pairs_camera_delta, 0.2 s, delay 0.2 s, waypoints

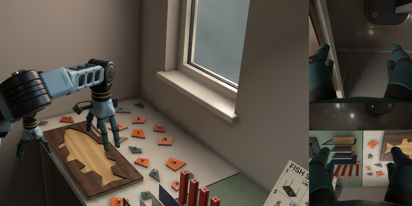R -166 104 1216, -3 90 44, -54 -39 74, 112, tips 19 -66 131, 19 66 131, -19 66 131, -19 -66 131. L -538 221 1701, -3 90 44, -84 22 -50, 112, tips 19 66 131, 19 -66 131, -19 -66 131, -19 66 131. Base. Camera 1872, 3 -90 -44

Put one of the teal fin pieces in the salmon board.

R: position x=-2 y=+0 z=-2 | L: position x=-1 y=+0 z=-2 thumb thumb_x=+0 thumb_y=+0 thumb_z=+0 ring ring_x=+0 ring_y=+0 ring_z=+0 | base forward=+35 left=+24 turn_left=+0.0
